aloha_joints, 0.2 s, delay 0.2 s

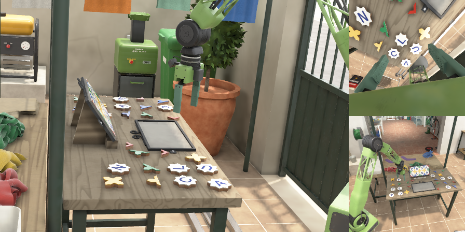R joints 0 29 116 0 35 0, 739 0 221, 0 0 -100, 0 -100 0, 104. Torso joints 694. Base. Camera -64 1502 699, 47 -83 -29, -85 -51 9
[0.000, 0.510, 2.022, 0.000, 0.610, 0.000, 1.00, 0.694, 0.000, 0.000, 0.000]

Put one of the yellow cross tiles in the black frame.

[0.000, 0.505, 2.018, 0.000, 0.619, 0.000, 1.00, 0.651, 0.000, 0.000, 0.000]
